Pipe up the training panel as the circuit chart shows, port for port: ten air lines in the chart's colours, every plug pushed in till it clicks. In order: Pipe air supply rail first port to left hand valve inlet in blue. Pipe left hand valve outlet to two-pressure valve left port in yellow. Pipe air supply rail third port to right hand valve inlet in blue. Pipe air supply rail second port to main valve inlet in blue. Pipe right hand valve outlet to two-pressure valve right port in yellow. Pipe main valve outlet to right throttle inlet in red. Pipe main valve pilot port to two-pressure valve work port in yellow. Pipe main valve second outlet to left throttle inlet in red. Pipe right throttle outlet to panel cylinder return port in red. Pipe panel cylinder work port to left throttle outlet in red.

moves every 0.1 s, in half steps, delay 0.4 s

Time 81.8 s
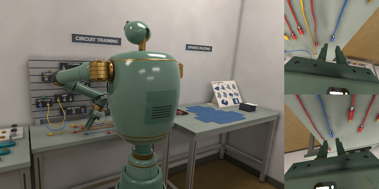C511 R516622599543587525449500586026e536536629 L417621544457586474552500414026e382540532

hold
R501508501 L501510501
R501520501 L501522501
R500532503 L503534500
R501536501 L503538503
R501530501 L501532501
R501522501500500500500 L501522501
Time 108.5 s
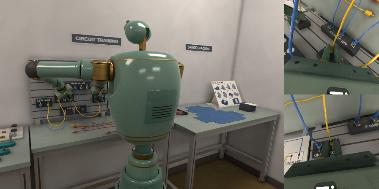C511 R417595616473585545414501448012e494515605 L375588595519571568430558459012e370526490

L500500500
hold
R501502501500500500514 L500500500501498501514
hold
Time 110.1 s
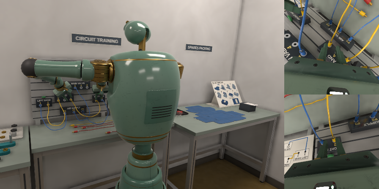C511 R421589613476585546412501453026e496509606 L373581587510572568433556451026e371522480

R533482511500520500500 L470456467483464503500
R537486510500522500500 L479462470482464505500
R540492510500522500500 L490468469482464505500
R547498505500524500500 L506472470483462503500
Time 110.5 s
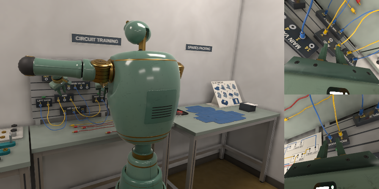C511 R428583614483585549406501465026e499504607 L365571578491579560448548429026e372519473

R551502501500526500500 L520478469483464503500
R559508498499528501500 L536486470482464505500
R566516493499528501500 L550494470482464505500
R573524489500530500500 L568500470483464503500e499462548
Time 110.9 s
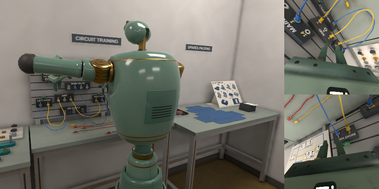C511 R435580617490586551402501480026e502500609 L360563571475585546467537413026e372516474

R579530483500534500500 L582506470483464503500
R585536478500534500500 L598514471483464503500
R587540477499534499500e519524523 L608522475483466503500
R587542477497532500500 L611526477486470503500
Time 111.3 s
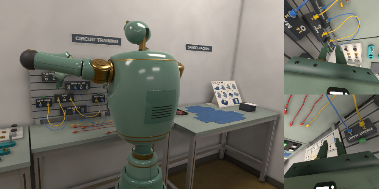C511 R449583616501586552400500502026e507499612 L369560564462589525494525403026e372510482

R585542475499532501500 L611532477487472502500
R590542474500532500500 L608538475487474502500
R594544472500534500500 L607546473486476501500
R599546472499536499500 L601558473489478500500
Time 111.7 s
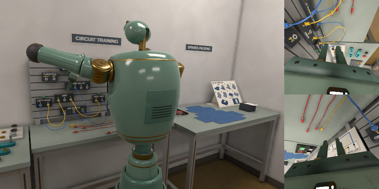C511 R465589612512586550403500524026e510501615 L386563559457590508515516402026e372504494

R602544475499536499500 L594568472489480500500
R605542475500536500500 L582578470490480499500
R608540475500538500500 L572588469493482499500
R608538477499536501500 L558596469494488500500
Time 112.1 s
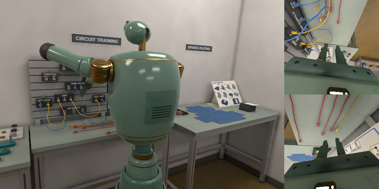C511 R484598607523586546411499546026e515507620 L408571554455589491534508406026e377503518

R607534479499534501500 L544600470496492499500
R598528482499532499500e570540521 L530598473497494497500
R586524484499528499500 L519592474499496499500
R562516489500520500500 L509568481
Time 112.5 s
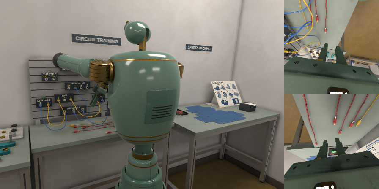C511 R505607602534586538427499568026e523516626 L425587549456587479547502412026e384517538

R539510493500512500500 L504544487
R517504497500506500500 L503520494
hold
R501498499 L500500500
